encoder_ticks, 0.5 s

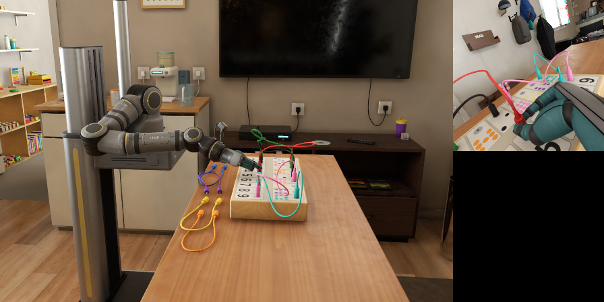R joints 120 111 78 126 -160 35 125, 479 -255 85, 84 32 -43, 35 -94 0, 2, tips 14 28 104, 13 49 105, 6 38 53. Torso joints 526. Base. Camera 507 -1483 465, -10 96 -26, 100 10 0
3419,3305,2940,3484,225,2446,3469,2,14,28,104,13,49,105,6,38,53,526,0,0,2048

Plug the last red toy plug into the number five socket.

3415,3300,2941,3482,235,2449,3469,0,14,51,93,17,26,94,6,38,53,526,0,0,2048
